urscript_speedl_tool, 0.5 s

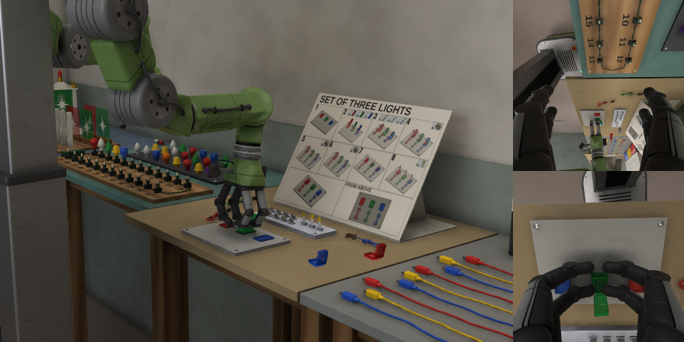R -37 467 1571, -11 99 -9, -61 0 79, 10, tips 18 -13 131, 18 13 131, -18 12 131, -18 -13 131. L -264 289 1929, 21 93 -31, 82 1 57, 126, tips 18 74 147, 18 -74 147, -18 -74 147, -18 74 147. Base. Camera 489, 0 21 98, 100 0 0

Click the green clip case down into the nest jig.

speedl(in_tool([0.000, 0.000, 0.000, 0.00, 0.00, 0.00]), a=5) # right
rq_move(255) # right
set_thumb([0.000, 0.012, 0.000]) # right
set_index([0.000, -0.012, 0.000]) # right
set_middle([0.000, -0.011, 0.000]) # right
set_ring([0.000, 0.011, 0.000]) # right
speedl(in_tool([0.000, 0.000, 0.000, 0.00, 0.00, 0.00]), a=5) # left
rq_move(0) # left
set_thumb([0.000, 0.000, 0.000]) # left
set_index([0.000, 0.000, 0.000]) # left
set_middle([0.000, 0.000, 0.000]) # left
set_ring([0.000, 0.000, 0.000]) # left
set_base([0.000, 0.000, 0.000])
